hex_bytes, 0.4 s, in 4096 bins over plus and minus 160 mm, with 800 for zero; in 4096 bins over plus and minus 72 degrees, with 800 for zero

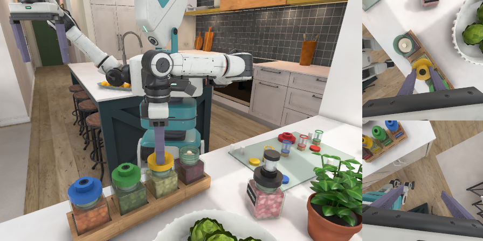R -459 92 759, 0 100 0, -100 0 7, 128. L -61 336 541, -1 100 0, 10 0 -100, 42. Base. Camera 500, 0 39 92, 100 0 0

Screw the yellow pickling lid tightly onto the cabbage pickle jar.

8008008008008008000007FE8057F98027FFCF6BF3800800800
